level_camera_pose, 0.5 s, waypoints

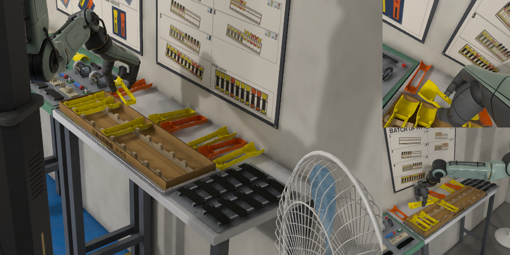R -196 790 1788, -5 100 8, 88 0 48, 16, tips 20 32 148, 20 80 149, 8 54 76, -14 51 68. Base. Camera 870, 1 46 89, 100 -2 0
R451698697495600508588500548016t500500500i500500500m500500500r500500500 B500500500

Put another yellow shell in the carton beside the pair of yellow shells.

R446697689501599512599501483001t501510497i501489497
